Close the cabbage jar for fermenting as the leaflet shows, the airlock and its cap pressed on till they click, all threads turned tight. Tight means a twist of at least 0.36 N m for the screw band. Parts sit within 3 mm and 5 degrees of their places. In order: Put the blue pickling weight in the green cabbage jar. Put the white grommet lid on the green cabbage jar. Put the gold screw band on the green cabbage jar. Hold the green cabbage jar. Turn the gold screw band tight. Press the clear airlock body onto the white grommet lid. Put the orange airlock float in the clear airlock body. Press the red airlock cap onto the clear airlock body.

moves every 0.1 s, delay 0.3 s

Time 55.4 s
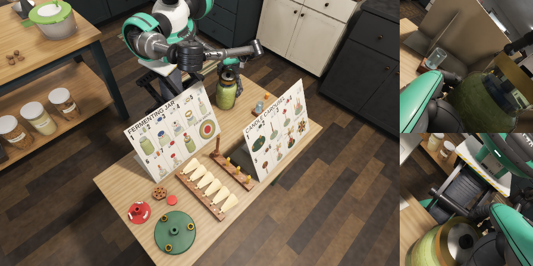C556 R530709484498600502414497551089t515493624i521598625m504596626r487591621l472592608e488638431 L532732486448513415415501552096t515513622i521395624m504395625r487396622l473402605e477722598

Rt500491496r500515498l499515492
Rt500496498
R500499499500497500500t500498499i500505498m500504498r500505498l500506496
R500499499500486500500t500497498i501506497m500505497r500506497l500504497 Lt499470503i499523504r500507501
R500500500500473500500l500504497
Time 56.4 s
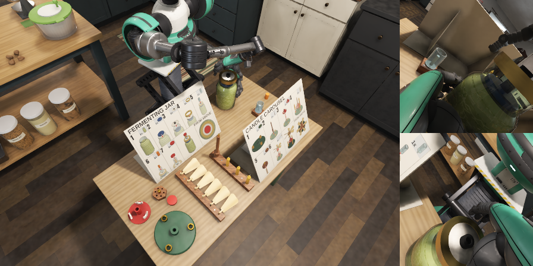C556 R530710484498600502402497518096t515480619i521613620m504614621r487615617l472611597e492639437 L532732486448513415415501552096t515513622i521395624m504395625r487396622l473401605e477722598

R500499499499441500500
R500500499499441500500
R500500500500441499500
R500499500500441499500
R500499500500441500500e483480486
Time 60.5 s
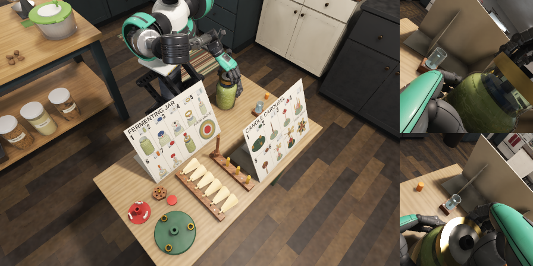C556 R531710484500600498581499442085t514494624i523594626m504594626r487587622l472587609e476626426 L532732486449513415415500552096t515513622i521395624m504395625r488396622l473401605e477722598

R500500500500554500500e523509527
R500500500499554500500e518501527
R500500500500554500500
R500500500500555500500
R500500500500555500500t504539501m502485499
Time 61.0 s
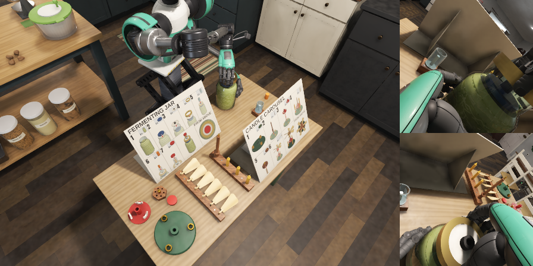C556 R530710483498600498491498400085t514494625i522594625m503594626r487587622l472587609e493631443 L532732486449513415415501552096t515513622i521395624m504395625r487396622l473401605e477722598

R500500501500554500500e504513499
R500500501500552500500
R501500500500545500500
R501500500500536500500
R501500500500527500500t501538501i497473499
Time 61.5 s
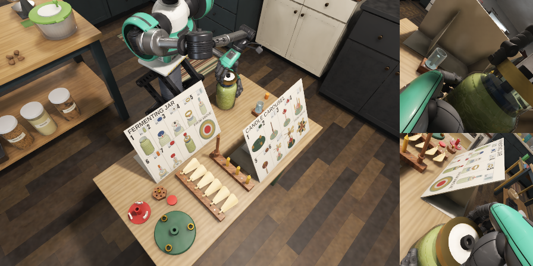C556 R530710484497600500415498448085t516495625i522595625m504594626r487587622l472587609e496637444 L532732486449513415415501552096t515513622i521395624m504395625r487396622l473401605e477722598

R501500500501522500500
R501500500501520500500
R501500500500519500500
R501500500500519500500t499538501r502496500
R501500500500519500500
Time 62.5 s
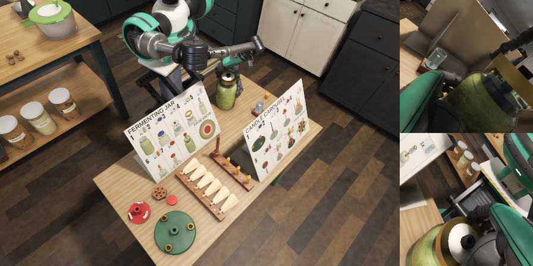C556 R530710484498600502403497522085t515495625i522595625m504594626r488588622l472587609e492640436 L532732486449513415414501552096t515513622i521395624m504395625r487396622l473401605e477722598

R500500500500496500500 L500500500500500500500
Rt511537502
hold
hold
hold
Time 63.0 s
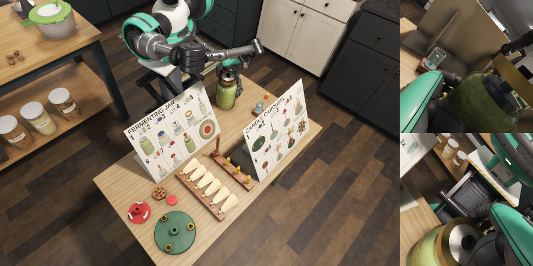C556 R530710484498600502406497533085t513494624i521594625m504594626r488588622l472587609e490641433 L532732486447513416415501553096t515513622i520395624m504395625r487396622l473401605e478722598

Rt503523503i498484501m500491500r500498500 Lt499483503i500516503m500510501r500505501l500499500
Rt501504501i500497500m500498500r500499500 Lt500497501i500503501m500502500r500501500
Rt500499500i500501500m500501500r500501500l500501500 Lt500501500i500499500m500499500r500499500
Rt501499500i500501500m500501500r501502500 Lt500501500i500499499m500499500r500498500l500499499
Rt501499500i500502500m500501500r501502500l500503500 Lt501500500i500499499m500498500r500498500l500498499
Rt501499500i500502500m500502500r500502500l500503499 Lt500501500i500498498m500497499r500497499
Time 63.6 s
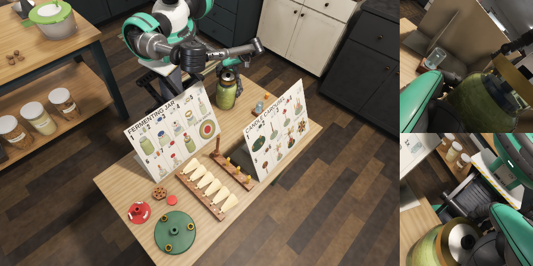C556 R530710484498600502406497533089t514492624i522596625m504596626r487589622l472588609e490641434 L532732486448513416415501553096t515516622i521393624m504394625r487395622l473401605e478722598

R500500500t501494498i499509499m500510500r500508500l500509497 Lt500505498i500491495m500493497r500493496l500492496
Rt501487493i499514496m500516496r500520497l500515493 Lt500512493i500486491m500489493r500489493l500487491
Rm500512496r500518496l500517491 Lt501514491i500483488m500485490r501486491l499485488
Rt500495497i500505497r500513497 Lt503512490i500486489m500490492r500486490l497485486
Rt500502501i500503498 Lt500506494m500492493r500491494
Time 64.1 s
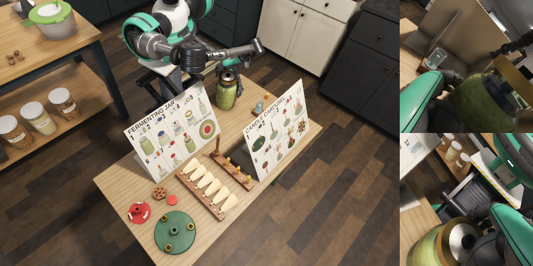C556 R530710484498600502406497534096t515487623i521605624m504603626r488596622l472593608e490641433 L532732486448513415415501552096t515520620i521387620m504388623r487389619l473395602e477722598

Ri500503498 Lt499502497i500498499r500495496
R500496500i500503498 L501499502t498500499i500502502m500497498
R500487500i501504497 L505498508
R500479500500495500500t500505503i500494502m500496503r500494503l499496503 L510497517
R501476499500485500500t500510504i500489502m500490503r500488503l499491505 L518495530
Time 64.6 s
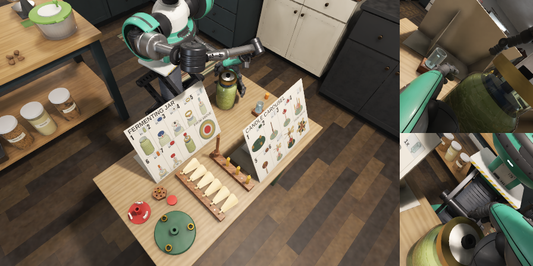C556 R530710484498600502406497534096t515482620i521608623m504612622r488613619l473605602e490641434 L533732486448513415415501552096t516534609i521372609m504374611r487373608l471380589e477722598

R504478498500475500500t500512504i500487501m500488503r500486502l500491505 L525493537503501497500t500495504i500504504m500505504r500505504l501505505
R507481496500469500500t500512502m500488501r500489501l500492504 L529491533510504489500t500490508i500510508m500510508r500511508l501510509
R511483494500466500500t500507501i501496498m500489500r500489500l500490503 L531491524517508482500t500488508i500512509m500512509r500512509l501512510
R514485491500466500500t500503500i500494499m500488500r500488500l500489502e508482522 L536491514521510478500i500514509m500512508r500512508l500511508
R516487490500466500500t500505500i500490500m500488500r500489500e506473526 L541492506522510477500t500495503i500513508m500513507r500512507l500509506
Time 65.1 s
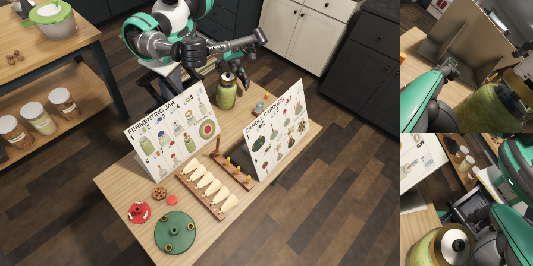C556 R531699483498600502400498504087t515494624i521592626m504600625r488598622l472595607e492636438 L542730500448521417416503554096t515529613i521378614m504378615r487378612l472385594e483719607

R517489488500465499500t500510500i500495500m500489500r500495500e503475522 L544492499522509476500t500497502i500513506m500513504r500512504l500510506
R518492488500465499500t500512500i500495500m500495500r500495500e503491512 L545493494522509476500t500496502i500514503m500512502r500512502
R518495489500465499500t500501500i500498500m500499500e502497506 L546494488523509475500t500492504i500512501m500511500r500511500l500507503
R518498490500466500500t500511500i500491500m500496500 L546497484523508475500t500490504i500510499m500512500r500512500l500509504
R518500490500466499500t500503500i500499500m500499500 L544503481523508476500t500489503i500510499m500512500r500513500
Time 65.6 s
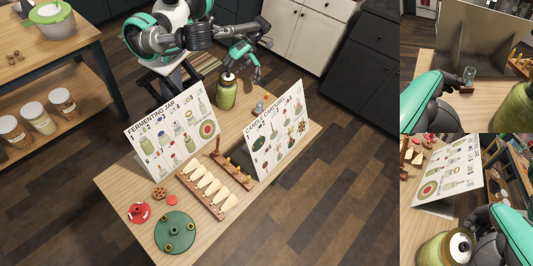C556 R539694478497600501413498451064t515504624i521584625m504583625r488585622l472584609e494628447 L559728503452565440428510569096t515519620i521397625m504397625r487396621l472400605e507715611

R518502490500466499500t500504500m500499500 L540511480522509476500t500489501i500512500m500512500r500513500l500510502
R518502490500465499500 L534518479522510477500t500490500i500513500m500512500r500512500l501513501
R518504491500465499500 L526524482520509479500t500488500i500513500m500512500r500512500l500511500
R518507492500465499500 L515525487515507484500t500487500i500506500m500511500r500510500l500509499
R519509492501466499500 L506521493509504489500t500487500i501504500m500505500r500505500l500502499
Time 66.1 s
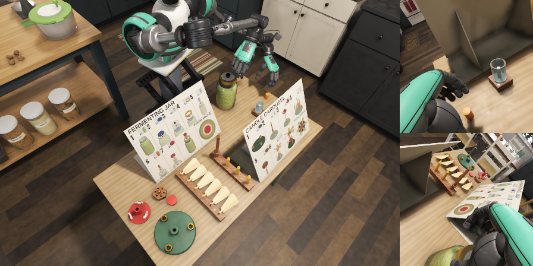C556 R548693473497600500456499410054t515512625i521580625m504581625r488582622l472584609e494627448 L583732496480596479445507583072t515503624i521417625m504416625r488416621l472415610e535708598

R519511493501466499500t500501500 L500511497t500487500i501503500m500503500r500503500l500502500
R519514494501465499500 Lt500488500i500503500
R519517494501465498500 Lt500494500i500504500m500503500
R519519494501465498500 Lt500500501i499500500m500501500
R519522494501466499500e491508483 Lt500498500i500501500
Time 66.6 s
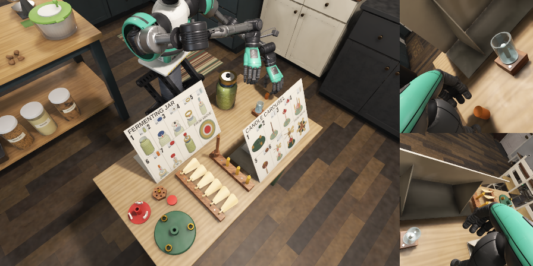C556 R558697469497600500515500401054t515512625i521581625m504581625r488582622l472584609e491626443 L589741492500600499452501588041t515484624i521428625m504427625r488427621l473425609e541706588

R519524496501466499500e492510484 Li500499500
R518527497501465499500e492512484 L500500500
R516529497501465499500
R514532497501466499500
R512533497501466498500
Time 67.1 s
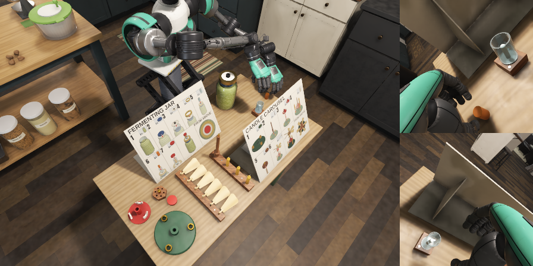C556 R568709466498600499574501432054t515512625i521581625m504581625r488582622l472584609e487630434 L589742492500600498452501588034t515478624i521429625m504429625r488428621l473426609e540707589

R509536498502466499500
R505535498502469499500
R503530499501477499500
R501522500501485499500
R500512501
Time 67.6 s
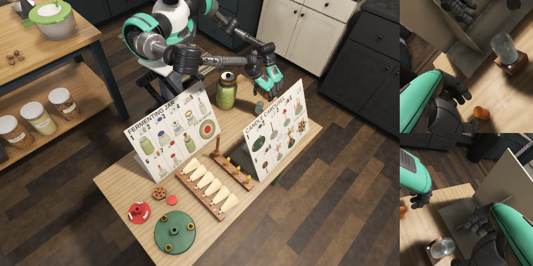C556 R574724465498600499598502480054t515512625i521581625m504581625r488582622l472584609e485639428 L589742492500600499452501588034t515478624i521429625m504429625r488428621l473426609e540707589

R499503500501498499500
R499500500
hold
hold
hold
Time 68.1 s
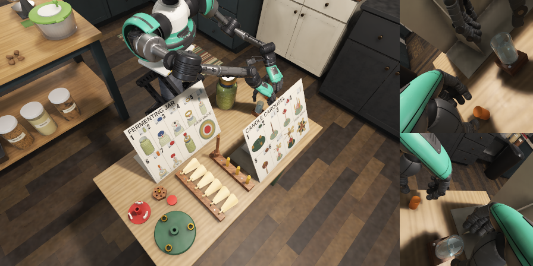C556 R574732465499600500600501499054t515512625i521581625m504581625r488582622l472584609e484644426 L589742492500600498452501588034t515478624i521429625m504429625r488428621l473426609e540707589

L499500499
hold
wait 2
R500505501
R500511502500499500500
R499517502
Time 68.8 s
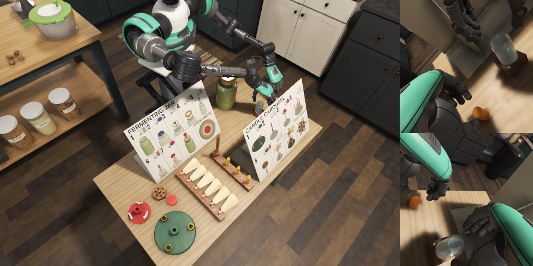C556 R574732465499600500600501499054t515512625i521581625m504581625r488582622l472584609e484645426 L589742492500600499452501588034t515478624i521429625m504429625r488428621l473426609e540707588

R499519501500499500500
R499521500
R500520500
R500516500
R500510500t500502500i500497500m500497500r500497500l500497500
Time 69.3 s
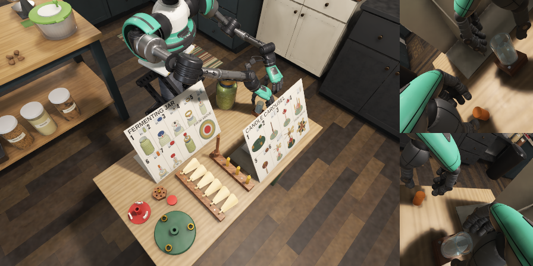C556 R574740466499600500600501500054t515512625i521581625m504581625r488582622l472584609e486649427 L589742492500600499452501588034t515478624i521429625m504429625r488428621l473426609e540707588

R500504500t500508500i500492500m500492500r500492500l500491500
Rt500512500i500488500m500488500r500488500l500487500
Rt500511500i500488500m500488500r500488500l500488500
Rt500511500i500490500m500489500r500489500l500495500
Rt500500499i500499500m500500499r500494500l500495500
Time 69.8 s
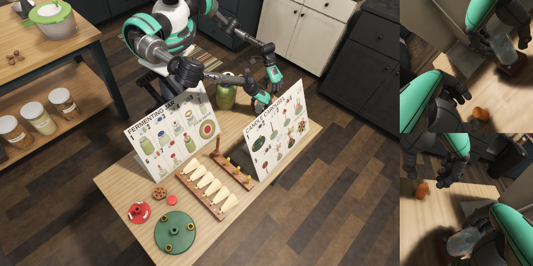C556 R574745466499600500600501500039t515519625i521573625m504573625r488575622l472575609e486653427 L589742492500600499452501588034t515478624i521429625m504429625r488428621l473426609e540707588

R500500500t501515496i500493498m500498498
Rt503530490i499486495m501494497
R500498500t504538485i499480493m501490497
R500491500t504535486i499479493
R500482500t504535487i499476493m500487496r500498500l500498500e499486500
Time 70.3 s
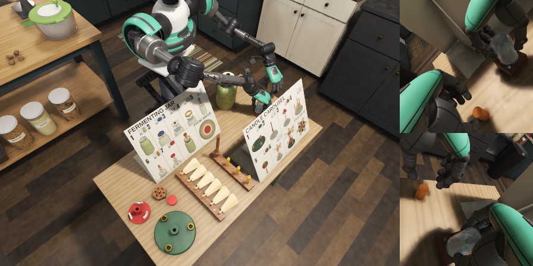C556 R574745466499600500600501500031t515524624i521570626m504569625r488564622l472566609e487653428 L589742492500600499452501588034t515478624i521429625m504429625r488428621l473426609e540707588

R499467501i499476492
R497455502500501500500
R494446502500503500500
R489443504500504501500
R482444507500506501500
